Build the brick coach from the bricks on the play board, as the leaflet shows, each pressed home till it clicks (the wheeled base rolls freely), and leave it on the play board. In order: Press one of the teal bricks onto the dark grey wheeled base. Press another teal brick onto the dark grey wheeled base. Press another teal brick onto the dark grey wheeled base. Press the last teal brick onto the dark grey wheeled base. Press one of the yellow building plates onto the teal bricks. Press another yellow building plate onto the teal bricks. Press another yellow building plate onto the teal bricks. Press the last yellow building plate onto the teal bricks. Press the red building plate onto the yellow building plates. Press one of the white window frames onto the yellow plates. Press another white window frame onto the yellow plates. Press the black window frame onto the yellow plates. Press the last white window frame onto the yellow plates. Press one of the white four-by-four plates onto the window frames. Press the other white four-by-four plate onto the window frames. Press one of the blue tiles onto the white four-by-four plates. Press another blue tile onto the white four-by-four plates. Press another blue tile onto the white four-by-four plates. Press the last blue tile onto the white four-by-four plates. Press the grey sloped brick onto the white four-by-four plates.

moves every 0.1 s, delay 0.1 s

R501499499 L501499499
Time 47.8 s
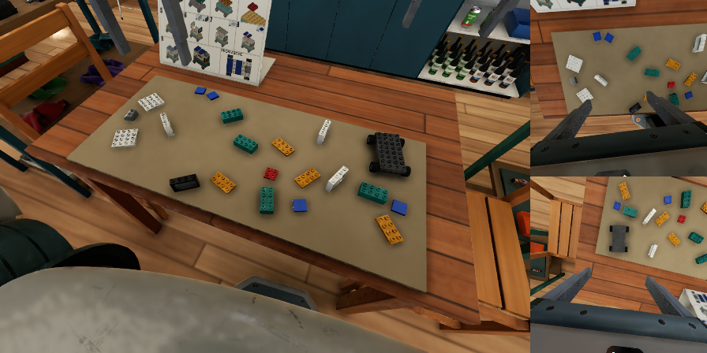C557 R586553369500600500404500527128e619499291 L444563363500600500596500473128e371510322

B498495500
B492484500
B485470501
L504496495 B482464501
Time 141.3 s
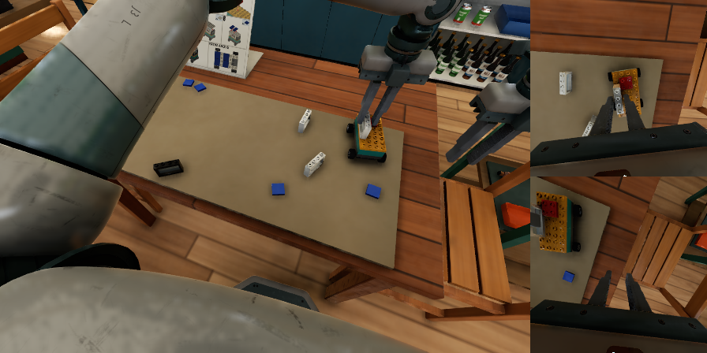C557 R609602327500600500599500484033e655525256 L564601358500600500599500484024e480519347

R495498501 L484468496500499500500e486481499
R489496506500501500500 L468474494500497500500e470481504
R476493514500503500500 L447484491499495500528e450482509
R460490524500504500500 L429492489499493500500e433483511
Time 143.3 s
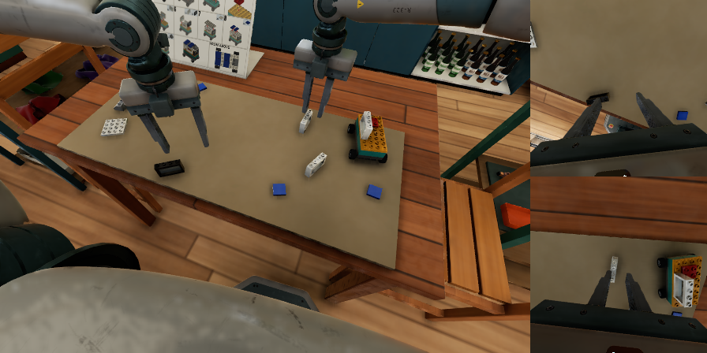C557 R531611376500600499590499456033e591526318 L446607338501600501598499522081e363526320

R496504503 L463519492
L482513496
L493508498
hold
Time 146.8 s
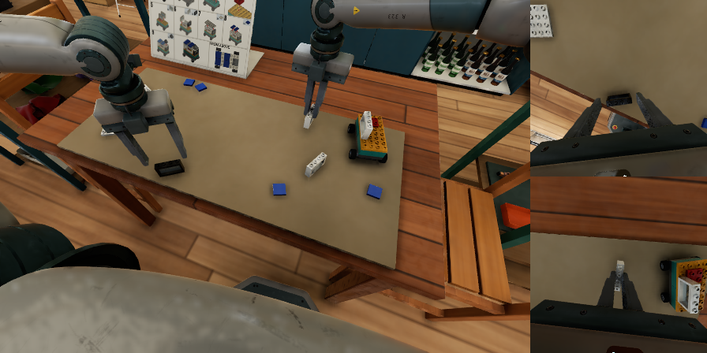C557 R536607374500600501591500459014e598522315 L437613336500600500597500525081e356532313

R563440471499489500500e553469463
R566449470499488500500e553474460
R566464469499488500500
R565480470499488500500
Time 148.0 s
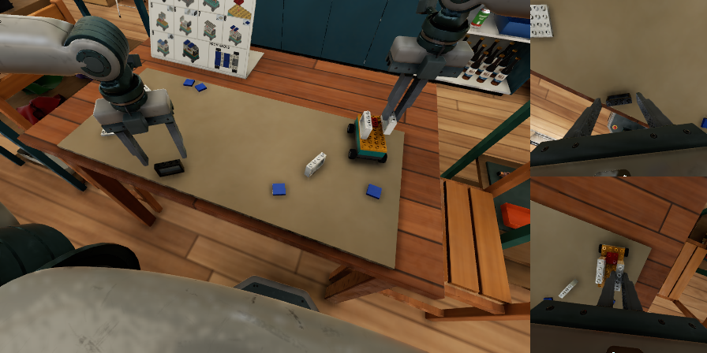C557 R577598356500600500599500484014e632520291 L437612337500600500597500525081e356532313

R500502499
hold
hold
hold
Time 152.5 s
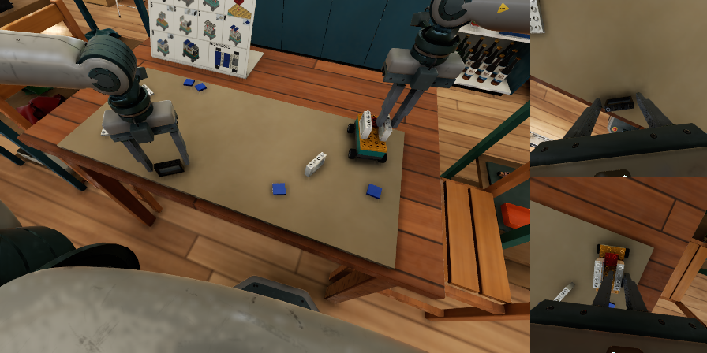C557 R577602356500600500599500483024e632521292 L437621337500600500597500525081e356536314

R505471493 L500509499500500500500
R515475481
R527484468500500500528 L501501499500500500460
R542493453 L501499499500500500460
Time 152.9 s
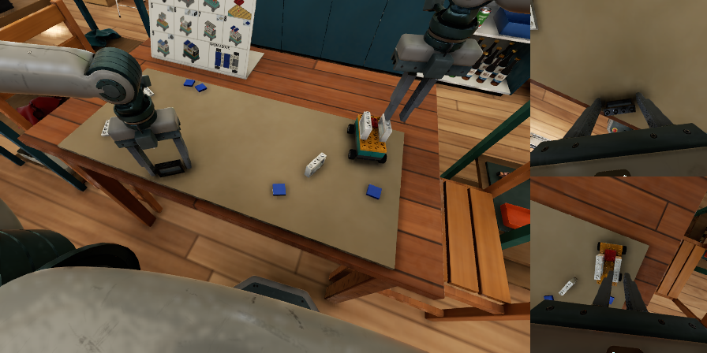C557 R580594351500600500599500483026e635518287 L437624336500600500597500525077e357538315

R551500442500500500540 L501499499500500500460
R556506436500500500529e546511434 L501499499500500500490
R557513433e544516429 L500499499500500500490
R557518434499500500500e540520427 L500499499500500500490
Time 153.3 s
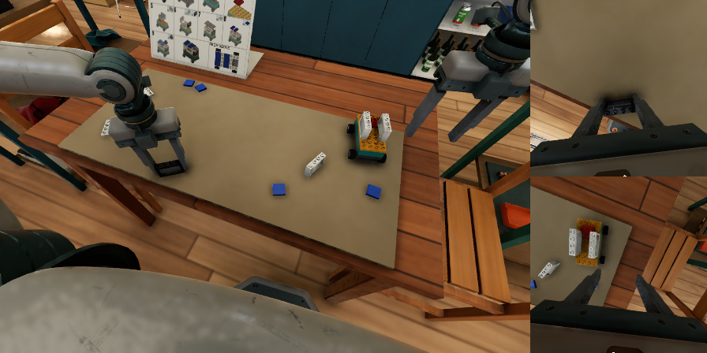C557 R597595333500600501599500483082e650521266 L436624337500600500597500525063e356538315

R553520438e534524430 L500498499
R543518449e526521440 L500495499
R531513462 L502491499
R518507478 L509483500
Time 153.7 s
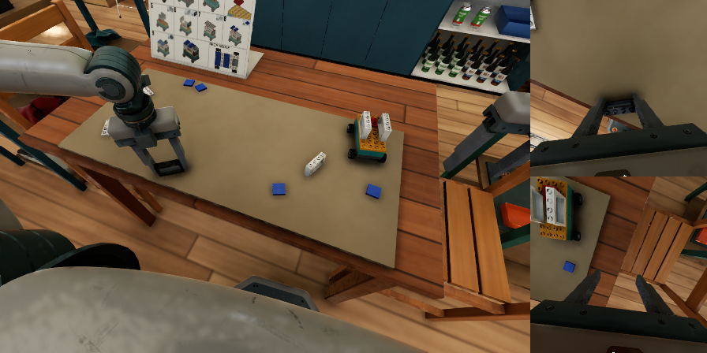C557 R612601316500600501599501483082e659527245 L436622337500600500597500525063e356538315

L520475501500502500500
L540469503500504500500
L559465504500506500500e552462549
L574464504500507500500e570456557
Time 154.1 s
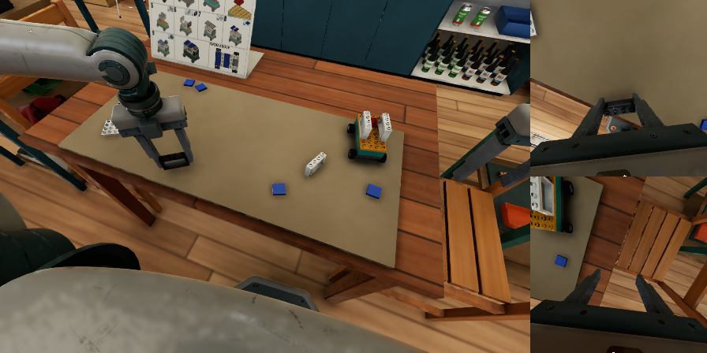C557 R614602313500600500599500483082e661528242 L447614338500600500598500522063e365531324

L583463504500507500500e580455556
L586463504500508500500e585459550
L587464504500508499500e586463542
L587465505500508499500e586467534
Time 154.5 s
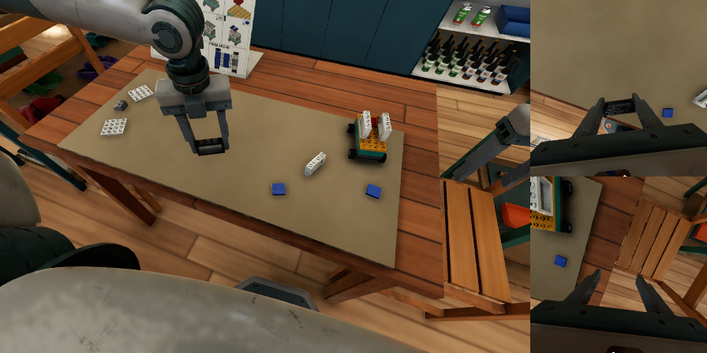C557 R614602313500600500599500483082e660528242 L470604339499600500599501515063e384519337

L586467505500508499500e585472527
L586473505500508499500e586478522
L586480504500508499500
L586488505500508499500
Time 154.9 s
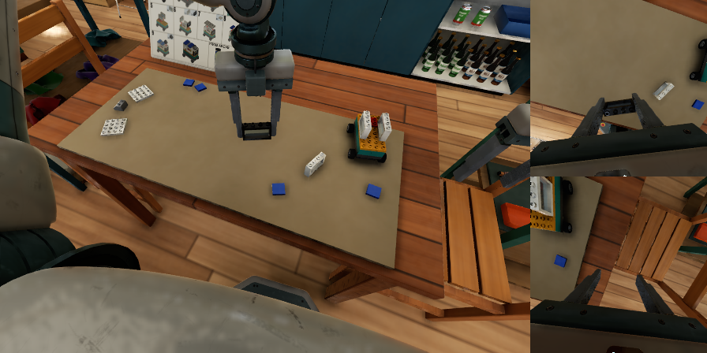C557 R614602313500600500599500483082e660528242 L501593341499600500600501505063e419508348

R499499499 L586494505500508499500
L586498506501508499500
L586499505501508498500e583507502
L585500505501508498500e582508497
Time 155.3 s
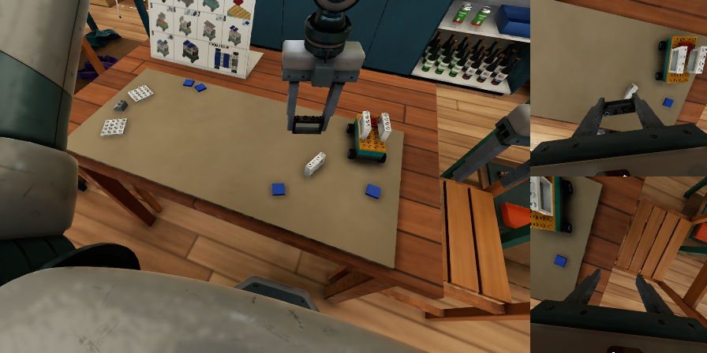C557 R614602313500600500599500483082e660528242 L529592343499600499600501496063e447508351

L585500506501508499500e581511492
L583500506501508499500e580514488
L578501506501507499500e575517485
L563508505501506499500e560520487
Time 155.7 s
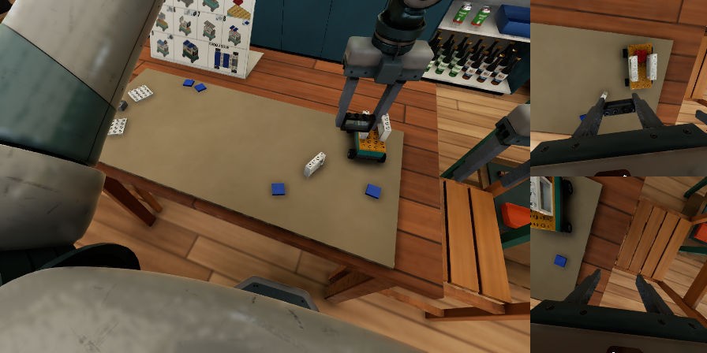C557 R613602313500600500599500483082e660528242 L556592344499600499599501487063e472512348

L545516504e546521490
L524528503e527523497
L510536503501501499500e514525502
L502535502e506522504
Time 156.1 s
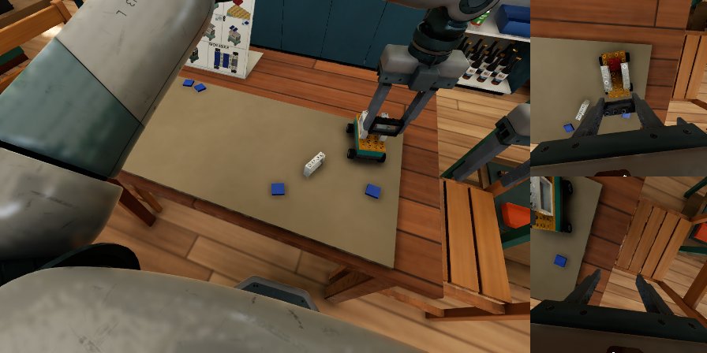C557 R613602313500600500599500483082e659528242 L568597345499600500599501484063e483516345

L499527500
L499515500
hold
hold
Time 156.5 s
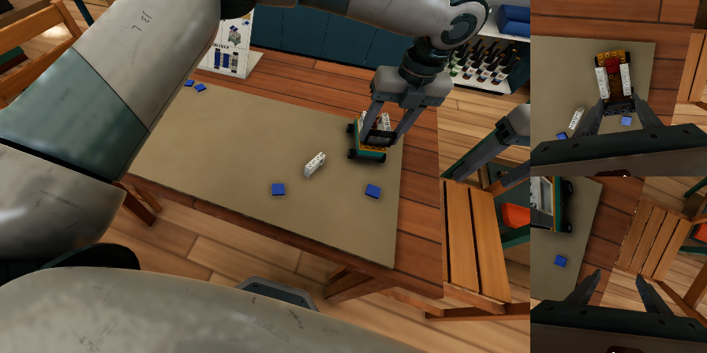C557 R613602313500600500599500483082e660528242 L568606346500600500599500483063e485522347

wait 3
L498499499
R498498499 L497499499
hold
L497499500
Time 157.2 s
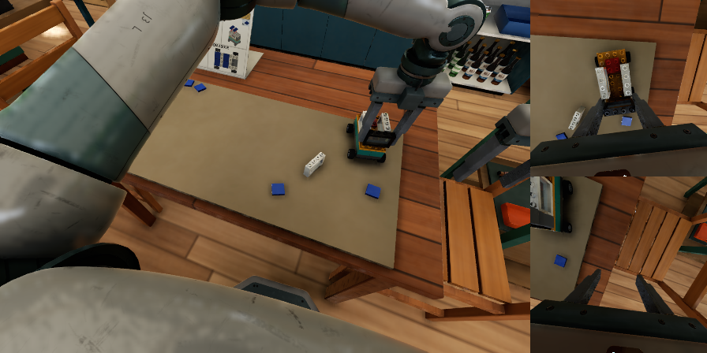C557 R613602313500600500599500483082e660528242 L568606346500600500599500483063e484522347

R498499500
hold
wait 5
L499501499
L499504499
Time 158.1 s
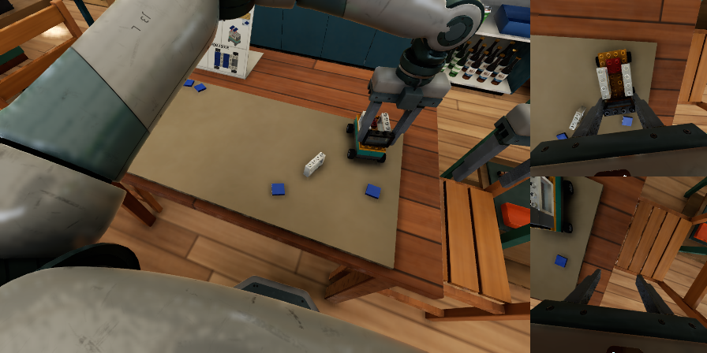C557 R613602313500600500599500483082e660528243 L568606346500600500599500483063e484522347

L499506499
L499506499
L499507499
L499508499
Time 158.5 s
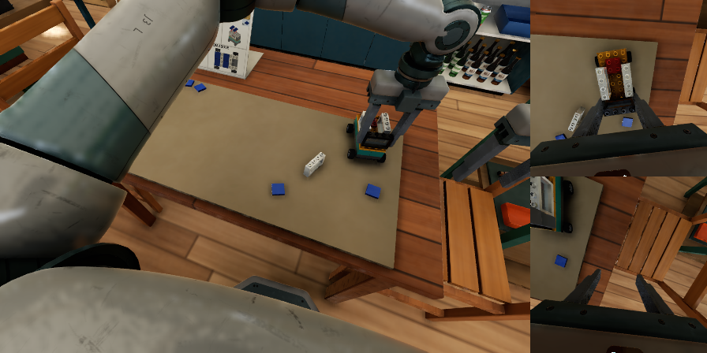C557 R613602313500600500599500483082e660528243 L568608346500600500599500483063e484523347

L499509499
L499511499
L499510500
L499508499500500500500
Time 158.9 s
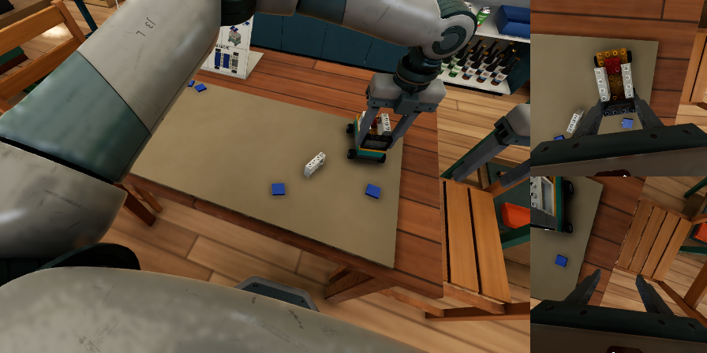C557 R613602313500600500599500483082e660528243 L568609346500600500599500483063e485524348

L499504499
L499500499
L499499500
hold
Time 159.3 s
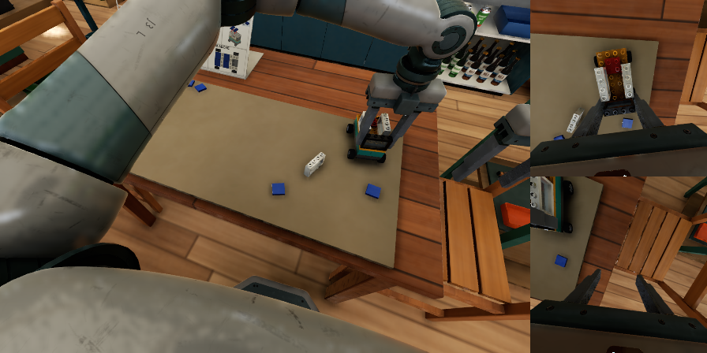C557 R613602313500600500599500483082e660528243 L568609346500600500599500483063e484524347

hold
hold
hold
hold
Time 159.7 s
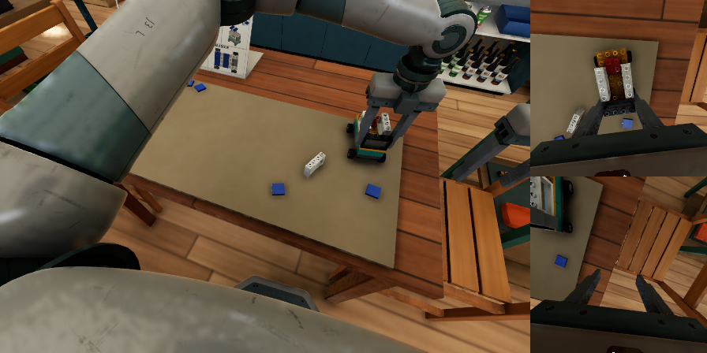C557 R613602313500600500599500483082e660528243 L568609346500600500599500483063e484524347

L499499499500500500510
L499499499500500500509
hold
hold
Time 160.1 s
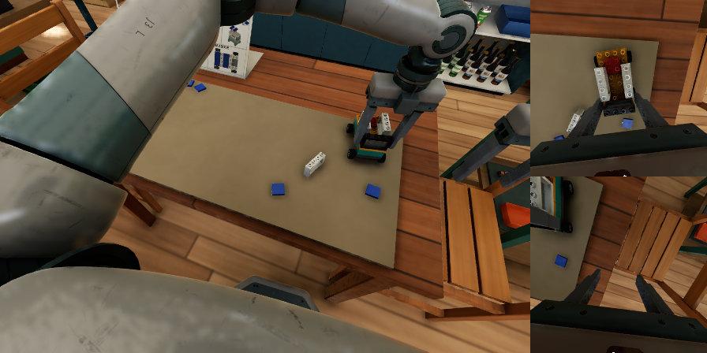C557 R613602313500600500599500483082e660528243 L568609346500600500599500483072e484524347

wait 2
L499498499
L499493499
L499488499
L499477500e501487496
L498467500
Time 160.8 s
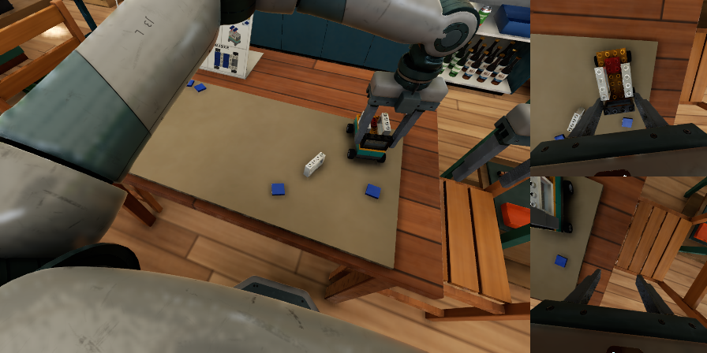C557 R613602313500600500599500483082e660528243 L568607346500600500599500483072e484522347

L497460500500501500500
L494459501500502500500
R492497501500498500500 L481468506500507500500
R484496504500495500500 L464479513500513500505
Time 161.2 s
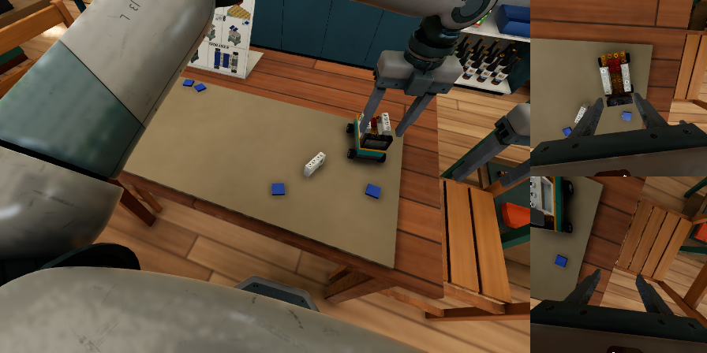C557 R613602313500600500599500483082e659528243 L567595346500600500598500482072e482516346

R466492508500489500500 L444490521500520500500e446496517
R449489513500483500500 L428495527500525500506e432499519
R434486517500478500500 L419498531500528500500e423503518
R426485518500475500500 L415499532500530500500e420507515
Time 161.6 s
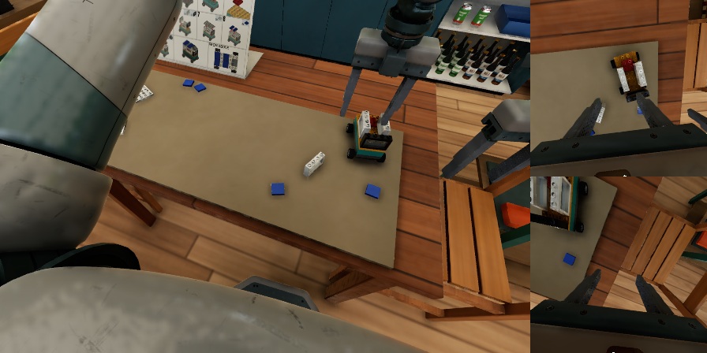C557 R605600316500600500600500493082e657526249 L553592352500600500594500465082e468514350

R423485519500474500500 L415499532500531500500e420510511
R423485519500474500500 L415499532500531501500e421512506
R422485519500474500500 L415499532500531501500e422513501
R422485519500474500500 L414500532500530501500e424513496
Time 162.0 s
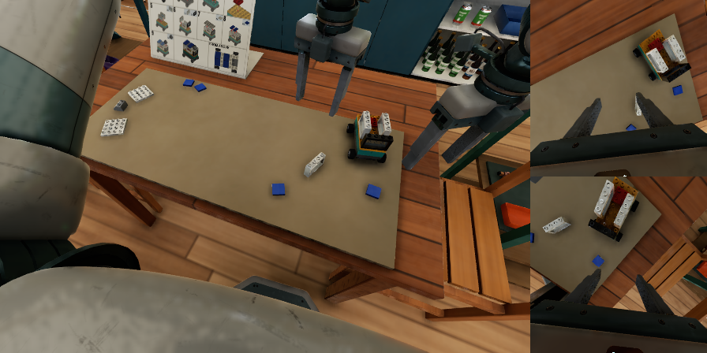C557 R579595323501600500597500524082e643517274 L523592364501600500574500432082e435518354

R422489519500474501500 L414500532500530501500
R422496520500474501500 L414500532500531501500
R424513519500475501500e443504557 L415501532500531501500
R427531519500476501500 L415504532500531501500
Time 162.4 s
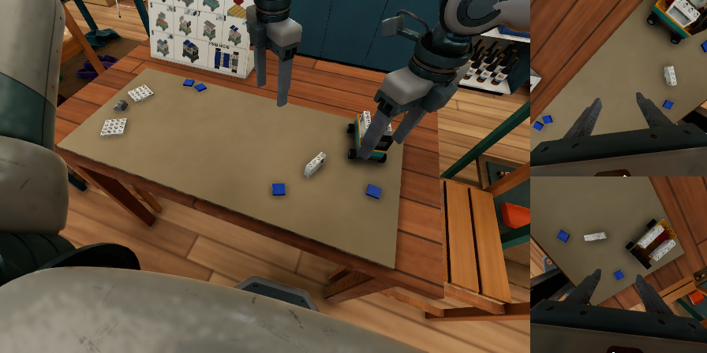C557 R554592329501600500586500551082e626514294 L496592374500600500547500412082e411522351

R439544515501480501500 L415509532500531500500e439519480
R455549511501485501500 L416515532500531500500e445518479
R473542506501491501500 L416519532501531501500
R487532502 L417521532501531501500
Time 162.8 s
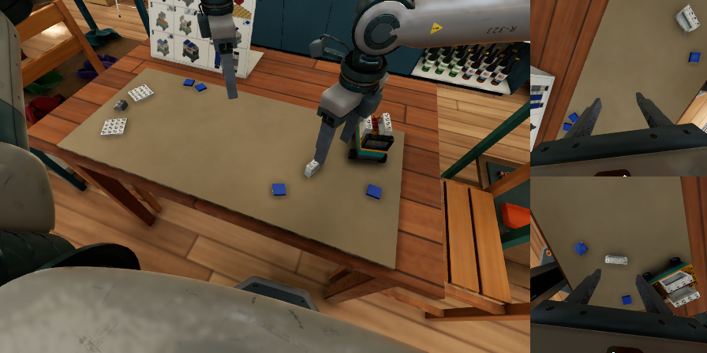C557 R535605334501600499573500568082e613521307 L469595385501600499514499401082e392528344

R496519499 L416522531501531501500
R500509499 L416523532501531501500e464520479
L415524532501531501500e469517480
L416523532501531501500
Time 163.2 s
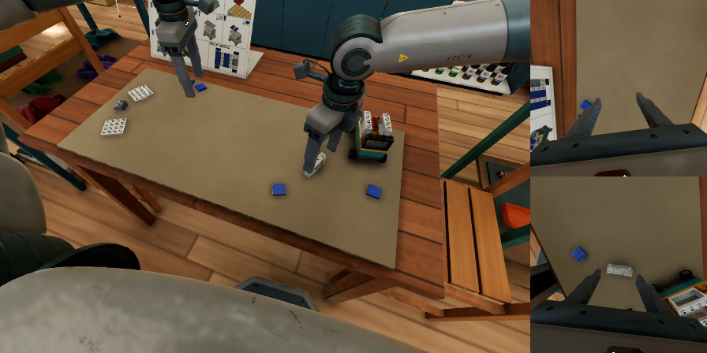C557 R533612335500600500571500570082e612525308 L442603396501600500480500402082e379535337

L416523532501531500500
L416523532501531500500
L417523532501530501500e492514495
L421523530501529501500e498513500
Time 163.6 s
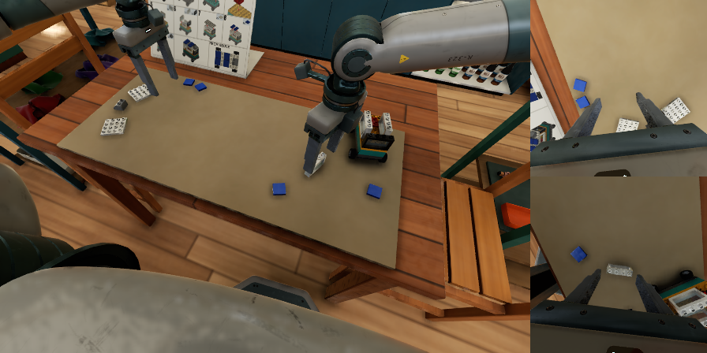C557 R533612335500600500571500570082e612525308 L415610407501600499448500415082e372540332

L435521525501525501500e502511502
L452519519501519501500e505509504
L472514511e505507504
L487509506501506501500
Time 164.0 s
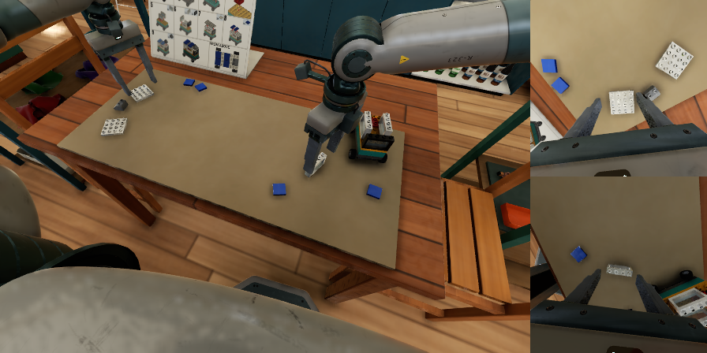C557 R533612335500600500571500570082e612525308 L395618414501600499428500431082e373543333

L496504502
hold
hold
hold
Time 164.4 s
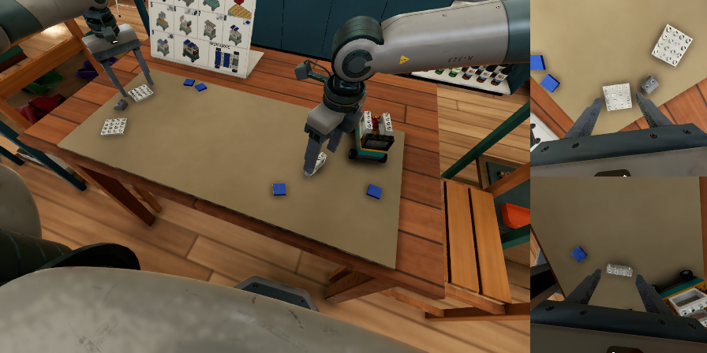C557 R533612335500600500571500570082e612525308 L392620416500600500425500434082e373544333

hold
hold
R501499499 L501499498
R502499499 L503498498
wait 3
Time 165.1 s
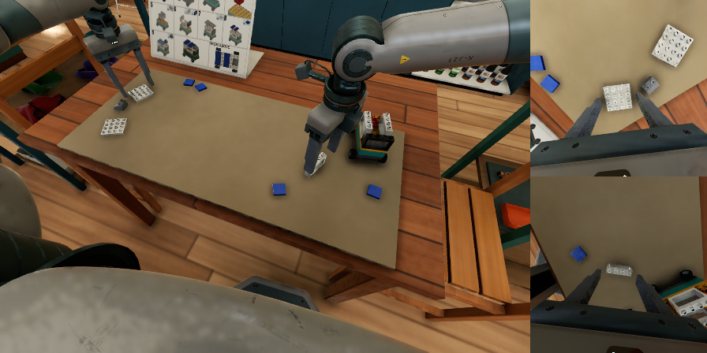C557 R534612335500600500571500570082e612525308 L393620416500600500425500433082e373544333

hold
R501506499
R501512499
R501520498
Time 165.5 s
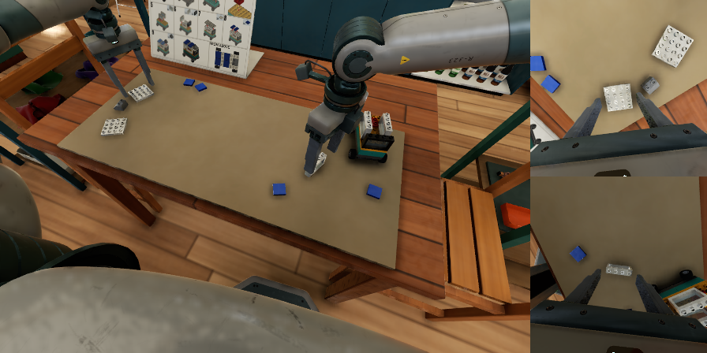C557 R534614335500600500571500570082e612526308 L393620416500600500425500433082e373544333

R501523498
R501523498
R500519499
R500513499
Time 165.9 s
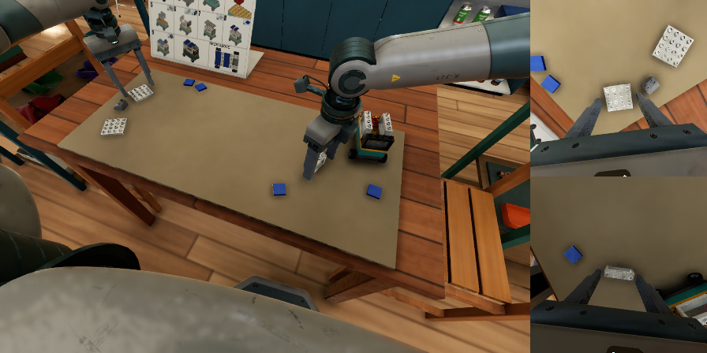C557 R534620334500600500571500570082e612529309 L393620416500600500425500433082e373544333

R500509499
hold
R501502499500500500460
R501500499500500500460
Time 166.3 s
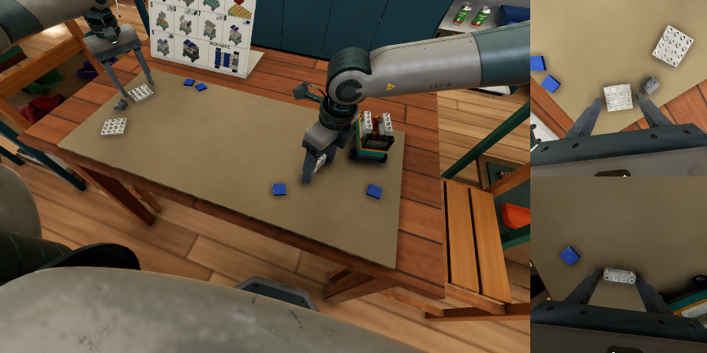C557 R534623335500600500571500570078e612532310 L393620416500600500425500433082e373544333

R501499499500500500460
R501499499500500500490
R501499499500500500490
R500499499500500500490
hold
R500499499
R501498499
R501493499
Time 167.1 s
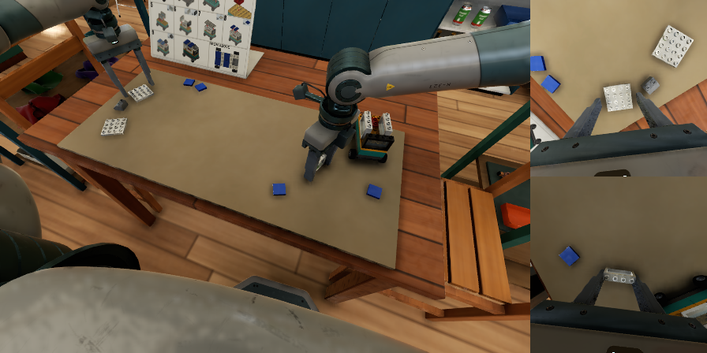C557 R534623335500600500571500570063e612532310 L393620416500600500425500433082e373544333

R501485499e498490499
R500472499e498480497
R501459500
R506450504500504500500 L500499498
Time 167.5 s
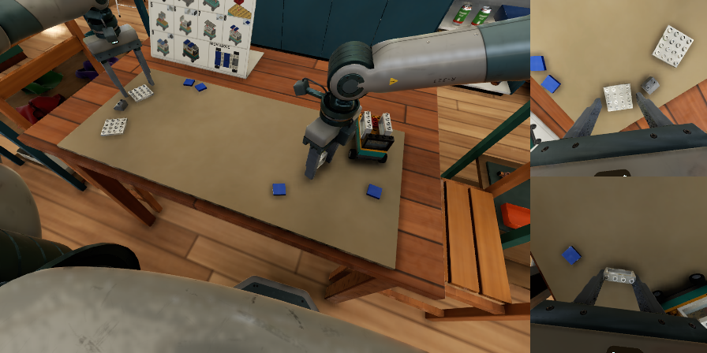C557 R534618335500600500571500570063e612527309 L393620416500600500425500433082e373544333

R513444510500509500500
R526444520500518500500
R537446531500525500500
R547456539500532500500
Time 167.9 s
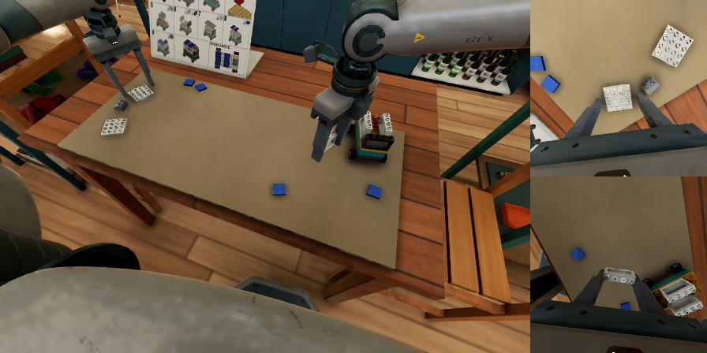C557 R539601339500600500579500561063e616518304 L393620415500600500425500433082e373544333

R552467543500535500500
R554481545501537499500e512494489
R554491546501537499500e508498493
R553497545501536499500
